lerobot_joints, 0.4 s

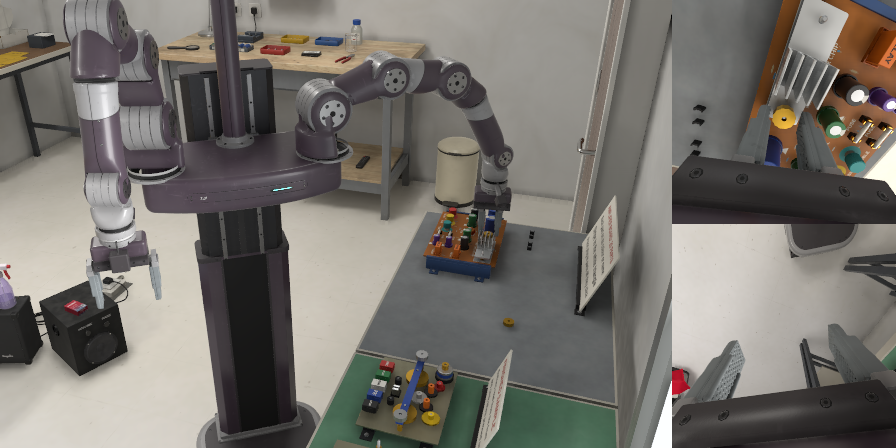R joints 16 16 30 122 0 11 -16, 320 -260 245, 0 0 -100, 0 100 0, 94. L joints 97 70 16 63 0 30 58, 5 661 75, 0 0 -100, -43 -90 0, 32. Torso joints 916. Base. Camera 1402 -136 938, -85 22 -47, 26 97 -1
{"right_j1.pos": 15.6, "right_j2.pos": 15.9, "right_j3.pos": 30.4, "right_j4.pos": 122.3, "right_j5.pos": 0.2, "right_j6.pos": 11.5, "right_j7.pos": -15.8, "right_grip.pos": 100, "left_j1.pos": 96.6, "left_j2.pos": 70.4, "left_j3.pos": 16.4, "left_j4.pos": 63.3, "left_j5.pos": 0.0, "left_j6.pos": 30.1, "left_j7.pos": 58.0, "left_grip.pos": 34, "t1.pos": 916.1, "forward.pos": 0.0, "left.pos": 0.0, "turn_left.pos": 0.0}

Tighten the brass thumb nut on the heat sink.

{"right_j1.pos": 15.6, "right_j2.pos": 15.9, "right_j3.pos": 30.4, "right_j4.pos": 122.3, "right_j5.pos": 0.2, "right_j6.pos": 11.5, "right_j7.pos": -15.8, "right_grip.pos": 100, "left_j1.pos": 96.5, "left_j2.pos": 70.1, "left_j3.pos": 17.0, "left_j4.pos": 63.1, "left_j5.pos": -0.4, "left_j6.pos": 29.8, "left_j7.pos": 113.2, "left_grip.pos": 34, "t1.pos": 916.1, "forward.pos": 0.0, "left.pos": -0.1, "turn_left.pos": 0.0}
